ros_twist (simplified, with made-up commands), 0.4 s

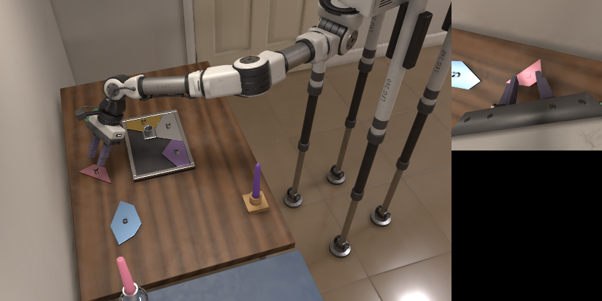R 994 -141 59, 52 10 -85, 19 -98 0, 36. Base. Camera 1179 808 1030, -38 -57 -73, -83 56 0

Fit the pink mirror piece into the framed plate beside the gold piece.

twist: {linear: {x: 0.019, y: 0.004, z: -0.058}, angular: {x: 0.00, y: 0.00, z: 0.00}}
gripper: {position: 0.036}
cmd_vel: {linear: {x: 0.000, y: 0.000}, angular: {z: 0.000}}
